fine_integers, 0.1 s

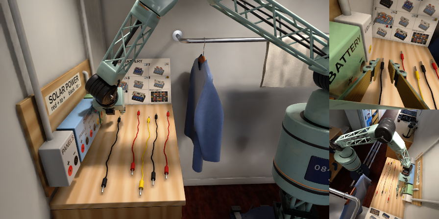R 44 -927 84, -74 -27 -62, -35 94 1, 31. Base. Camera 935 -405 541, -87 -26 -41, -28 96 -2
4406,-92667,8389,4092,-22091,1863,3118,0,0,0

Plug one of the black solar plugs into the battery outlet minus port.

4378,-93026,7089,4101,-22056,1999,3118,8,-3,4
